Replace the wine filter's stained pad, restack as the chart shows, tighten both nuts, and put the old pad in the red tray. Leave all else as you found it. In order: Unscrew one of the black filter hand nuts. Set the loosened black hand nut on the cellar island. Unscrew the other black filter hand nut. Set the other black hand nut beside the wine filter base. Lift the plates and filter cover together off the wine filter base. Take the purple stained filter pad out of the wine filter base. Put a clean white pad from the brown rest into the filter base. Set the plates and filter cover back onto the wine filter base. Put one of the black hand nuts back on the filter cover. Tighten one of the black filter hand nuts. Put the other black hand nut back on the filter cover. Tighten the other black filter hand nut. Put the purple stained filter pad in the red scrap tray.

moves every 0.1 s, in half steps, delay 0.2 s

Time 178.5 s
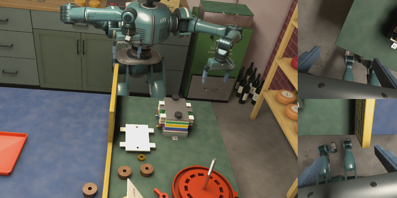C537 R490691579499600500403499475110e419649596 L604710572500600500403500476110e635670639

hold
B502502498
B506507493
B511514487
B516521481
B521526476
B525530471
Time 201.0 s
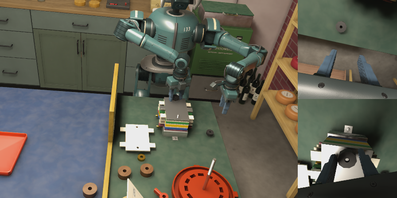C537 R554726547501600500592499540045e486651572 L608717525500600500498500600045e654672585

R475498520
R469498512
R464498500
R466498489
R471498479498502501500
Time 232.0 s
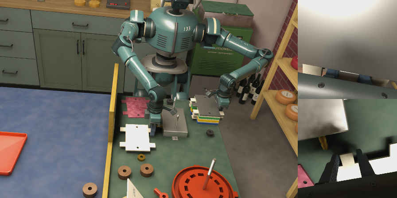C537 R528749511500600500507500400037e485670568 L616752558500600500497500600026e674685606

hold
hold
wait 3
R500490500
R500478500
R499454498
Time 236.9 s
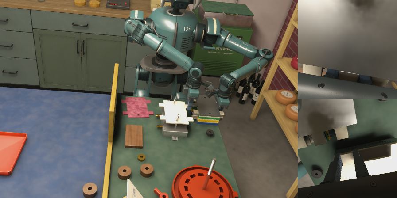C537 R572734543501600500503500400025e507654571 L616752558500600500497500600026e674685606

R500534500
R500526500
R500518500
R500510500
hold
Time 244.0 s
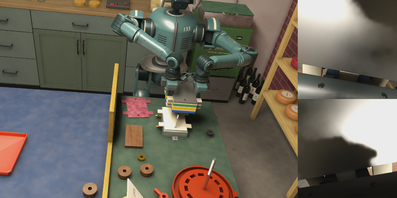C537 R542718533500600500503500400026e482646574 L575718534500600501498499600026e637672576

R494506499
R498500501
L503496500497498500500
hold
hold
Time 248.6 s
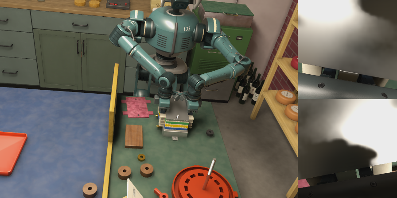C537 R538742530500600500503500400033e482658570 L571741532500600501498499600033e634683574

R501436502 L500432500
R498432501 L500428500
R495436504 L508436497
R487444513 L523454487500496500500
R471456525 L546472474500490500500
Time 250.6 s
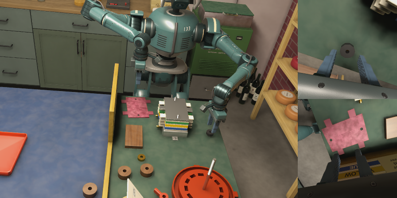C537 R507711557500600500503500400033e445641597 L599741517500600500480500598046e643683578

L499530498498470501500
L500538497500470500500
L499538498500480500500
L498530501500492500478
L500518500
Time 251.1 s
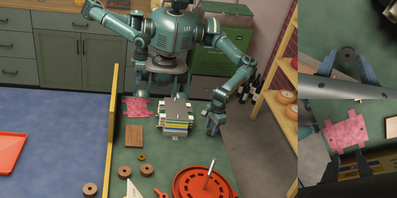C537 R507711557500600500503500400033e445641596 L598747517500600500461500592046e643686578

L502508499
L500504500
hold
hold
L500492500
L500474500
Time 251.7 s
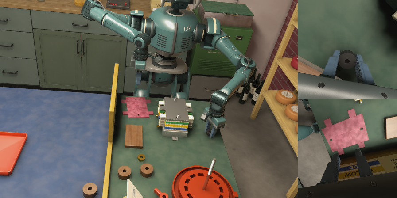C537 R507711557500600500503500400033e445641596 L598751517500600500458500591033e642688578

L500440500
L500414500
L501402502
L498398501
L490402500
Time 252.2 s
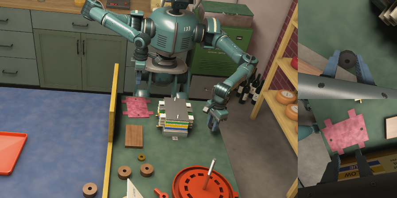C537 R507711557500600500503500400033e445641596 L598737517500600500458500591033e643683578

L479418499500502500500
L453444498
L428468495
R500500500 L407486494
L397496494
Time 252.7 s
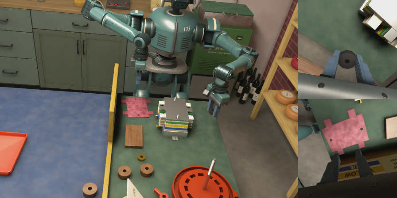C537 R507711557500600500503500400033e445641596 L592717517500600500459500591033e640673577

L392500495
L397500494
L404500493
L422502494
L449508496
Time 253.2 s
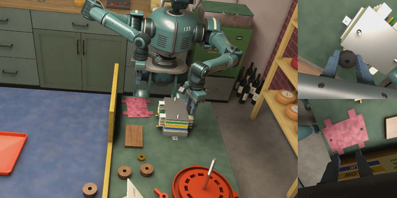C537 R507711557500600500503500400033e445641596 L565716516500600500459500591033e618671571

L476514498
hold
L499504498500502500500
L500500500
hold
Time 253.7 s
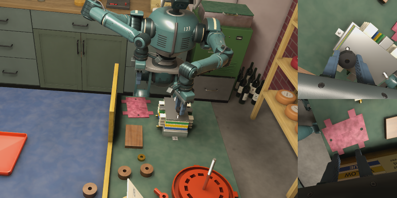C537 R507711557500600500503500400033e445641596 L555718515500600500459500591033e607671570

hold
L499504498
L496510498
L496512498
L497512500
L499510498
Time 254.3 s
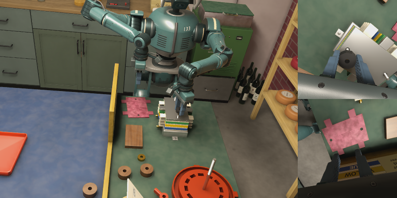C537 R507711557500600500503500400033e445641596 L555719515500600500460500592033e606672570

L500512500
L500512500
L500512500
L500512500
L500510500
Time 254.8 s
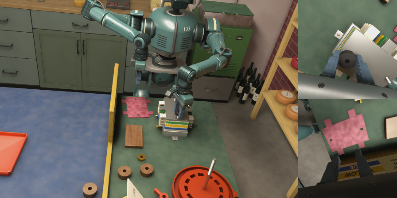C537 R507711557500600500503500400033e445641596 L555722515500600500460500592033e606673570

L500506500
hold
hold
L500506500500514500500
L500506500500532500500
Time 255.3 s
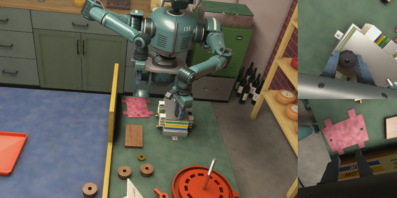C537 R507711557500600500503500400033e445641596 L555723515500600500460500592033e606674570

L500506500500554500500
L500506500500570500500
L500506500500576500500
L499506498500574500513
L499506498500564500500
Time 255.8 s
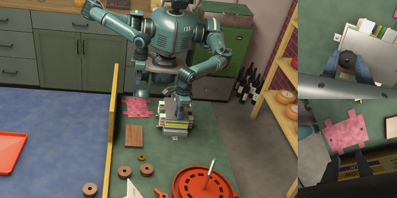C537 R507711557500600500503500400033e445641596 L555723515500600500494500600033e606674570

L500502500500546500500
L500498500499524498500
L500498500499508498500
hold
hold
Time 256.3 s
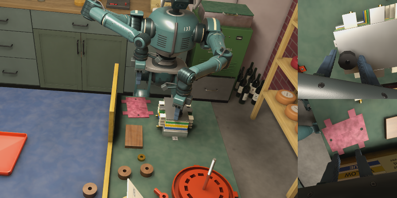C537 R507711557500600500503500400033e445641596 L555724515500600500540500591046e606674570

R500500500500486500513 L503500508
R500500500500468500500 L505498514
R500500500498436501500 L495498516
R500500500498406501500 L482500516
R498500501500390500500e494516495 L476500524
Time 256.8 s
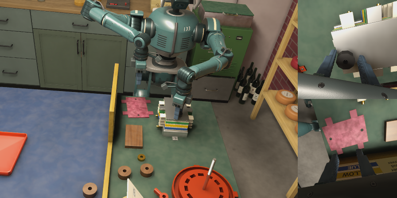C537 R507711557500600500514500401042e445642596 L555724516500600499541501591046e608674570

R500500503500388500500 L482500529
R501500502498386501500 L496500534
R501500502498388501500 L507500532
R502500499500388500500e496516495 L519502528
R500500500500386500500 L524502522
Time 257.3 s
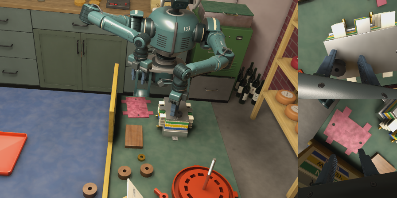C537 R507711557500600500588500453046e443647595 L551724522500600499541501591046e610674570

R500500500498386501500 L530502512
R502500499498388501500e498510497 L534502499
R502502499498386501500 L537502489
R502500499500388500500 L535502480
R499502498501388502500e498510497 L529502475
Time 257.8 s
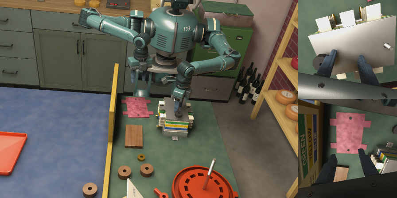C537 R507711558500600500586500551046e442651594 L556724527500600500542501591045e618675571

R499502498498388501500 L525502470
R500500497498388501500 L514502466
R500502497500386500500 L504502459
R499502498500388500500e500508497 L487502464
R497502500500390500500 L478502472
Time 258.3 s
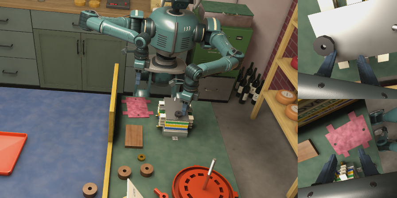C537 R507710558500600499501501600046e441654593 L564724523500600500541500591045e621675571

R500498500498410501500 L471502482
R500500500500434500500 L463502488
R509504505500460500500 L460502501
R520504510500478500500 L461502512
R539506515500482500500 L468502517
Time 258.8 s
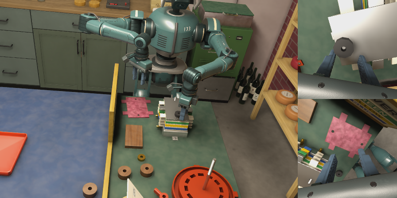C537 R507711557500600500425500566046e441657592 L560724515500600499540501592046e612674570

R550510519500480500500 L471502518
R554512521500478500500 L476502524
R554510521500476500500e539490472 L483502531
R556508520500476500500 L496502534
R557510519500476500500 L507502532
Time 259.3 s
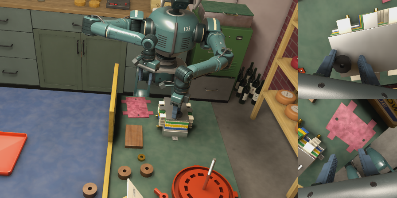C537 R517713561500600500413500550046e447657586 L552724519500600499541501591047e608674570

R556512520500476500500 L518502527
R555512518500476500500 L523502520
R555510518500478500500 L530502510
R555510518500478500500 L536502500
R555510518500476500500 L539502488
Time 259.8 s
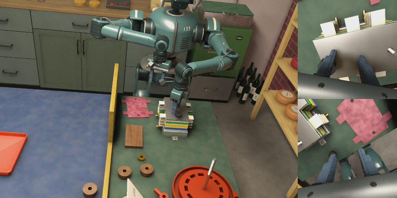C537 R532716566500600500404500529046e458656579 L553724526500600499542501591046e615675570

R555512518500476500500e551496481 L535502480500498500500
R553516517502478499500 L529502475
R551522516502478499500 L524502472
R540534512500482500500 L514502466
R530546510500486500500 L502502460
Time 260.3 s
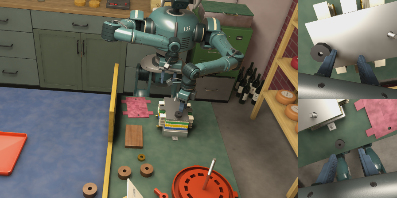C537 R546718571500600500400500508046e472656573 L562724525500600500542500591045e622675571

R516554505 L487502464
R507556502499496498500 L478502472
R502556499 L471502479
R500556500 L463502488
R499546498 L460502501
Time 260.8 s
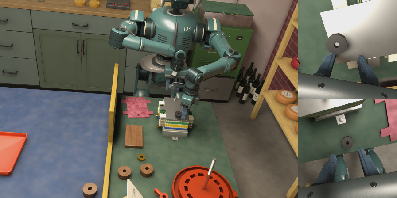C537 R553730573500600500400500497046e480662570 L563725517500600500540500592046e617675570

R498534501 L460502511
R498518501 L467502516
L471502518
L476500524
L482502532
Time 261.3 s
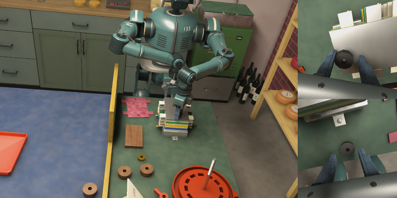C537 R553741574500600500400500497046e481668568 L555725517500600499541501591047e609675570

L496502534
L509502531
R502500499 L518502527
L524502522
L531502514
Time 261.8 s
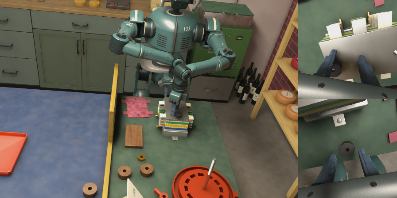C537 R553741574500600499400500497046e481668568 L552725524499600499541501591046e612675570

L533502507
L507502499
L474502495
L458500482
L467500467
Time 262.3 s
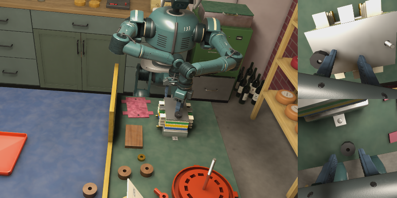C537 R554741574500600499400500497046e481668568 L557725528499600500541501591045e619676571

L486498455
L502498453
L518498461
L528500471
L522500483
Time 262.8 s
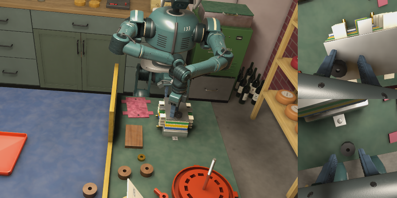C537 R553741573500600499400500497046e481668568 L551725519500600500541500591046e607675570

L508500491
L499500496
hold
hold
L498500501500500500478
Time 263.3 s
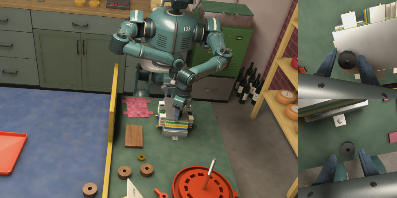C537 R553741573500600499400500497046e481668568 L555725515499600500541500591046e606675570

hold
hold
hold
hold
hold
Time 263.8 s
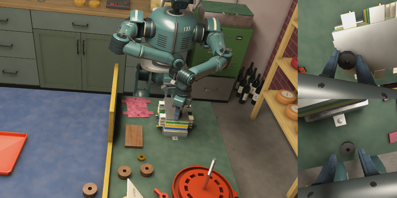C537 R553741574500600499400500497046e481668568 L555725515500600500541500591034e606675570

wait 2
L499500498500516500500
L499500498500538500500
L499500498500568500500
L499500498500592500500
L500500497499606498500
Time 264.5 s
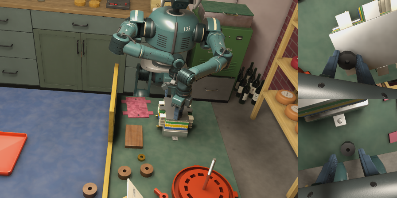C537 R553741573500600499400500497046e481668568 L555725515500600500557500582034e606675570

L499500496499608498500
L498500497500608497500
L498500497500606497500
L498500497500606497500
L498500497499606498500
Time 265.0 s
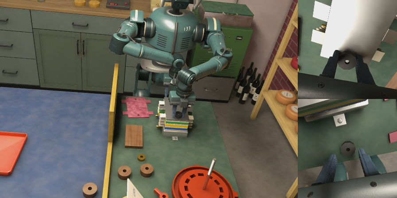C537 R553741574500600499400500497046e481668568 L555725515499600500600501502034e607675570

L496500495499608498500
L496500495499610498500
L495500496499610498500
L495500496499608498500
L495500496499608498500
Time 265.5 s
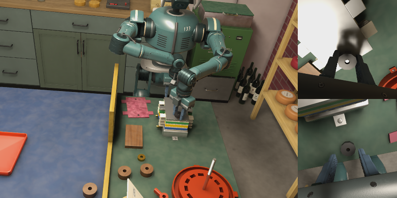C537 R553741574500600499400500497046e481668568 L555725515499600501559501419034e607674570

L495500496499610498500
L494500499500608500500
L494500499500608500500
L494500499500606500500
L494500499500608500500
